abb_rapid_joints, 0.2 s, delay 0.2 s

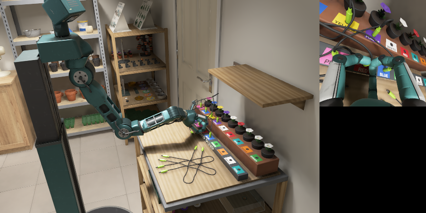R joints 9 20 89 43 -64 62, 681 -37 76, 82 -17 -54, -16 -98 8, 1, tips 0 -13 136, 3 2 135, -8 5 135. Torso joints 674. Base. Camera 115 -1185 808, 23 87 -43, 96 -28 -5
MoveAbsJ [9.5,20.3,89.2,43.2,-63.6,62.5], vmax, fine, tool0;
g_MoveTo 0.7;
Set_thumb [0.0,-13.5,135.9];
Set_index [2.6,1.5,135.0];
Set_middle [-8.1,4.7,134.5];
Set_torso [674.3];
Set_base [0.0,0.0,0.0];

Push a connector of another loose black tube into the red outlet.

MoveAbsJ [9.3,20.0,85.5,43.6,-62.2,60.9], vmax, fine, tool0;
g_MoveTo 11.2;
Set_thumb [0.0,4.7,122.1];
Set_index [-20.4,-11.5,112.0];
Set_middle [12.5,-7.1,115.0];
Set_torso [673.0];
